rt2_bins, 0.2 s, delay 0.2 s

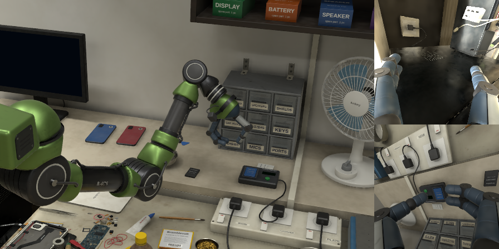R 592 -570 955, -7 -28 -96, 18 94 -29, 29, tips 0 -24 130, 12 22 130, -12 22 130. L 486 220 691, 84 0 -54, -54 0 -84, 126, tips 0 75 145, 12 -74 147, -12 -74 147. Camera -824 -802 1674, 88 23 -42, 27 -96 3

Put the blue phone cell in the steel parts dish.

0 143 121 112 142 125 139 196 128 128 128 128 128 128 128 128 128 128 128 128 128 128 128 0 128 128 128 128 128 128 128 128 128
